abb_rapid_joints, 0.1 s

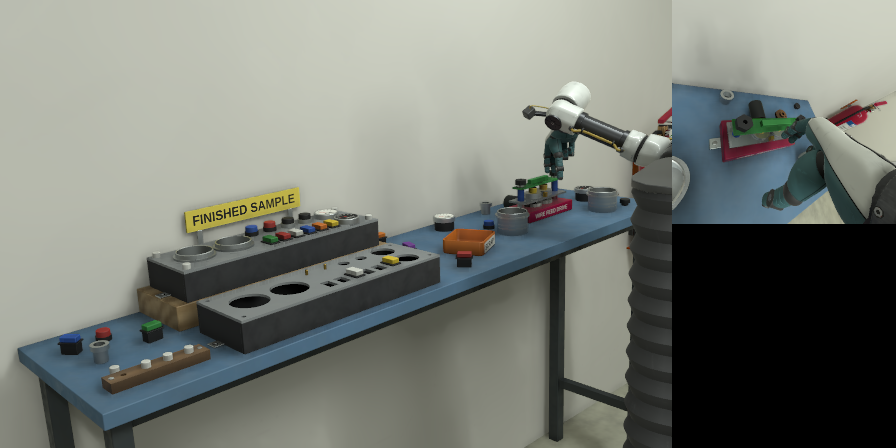R joints 21 29 92 -1 -90 51, 490 -489 136, 0 0 -100, 55 -84 -1, 85, tips 15 -3 124, 24 97 125, 7 97 125, -10 40 66, -21 39 60. Torso joints 442. Base. Camera -210 1481 535, 57 -79 -24, -82 -57 -6
MoveAbsJ [20.8,29.1,91.6,-1.1,-90.4,51.5], vmax, fine, tool0;
g_MoveTo 84.9;
Set_thumb [14.7,-3.1,124.4];
Set_index [24.0,96.7,125.5];
Set_middle [6.7,97.0,124.9];
Set_ring [-10.1,39.9,66.0];
Set_little [-21.1,39.4,59.6];
Set_torso [441.9];
Set_base [0.0,0.0,0.0];

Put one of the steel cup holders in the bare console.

MoveAbsJ [15.9,37.7,91.5,7.0,-85.9,55.1], vmax, fine, tool0;
Set_thumb [14.8,-3.6,123.9];
Set_index [23.9,97.1,125.0];
Set_middle [6.6,97.2,124.8];
Set_ring [-10.2,39.9,66.0];
Set_little [-21.5,39.5,59.0];
Set_base [0.0,0.2,0.0];
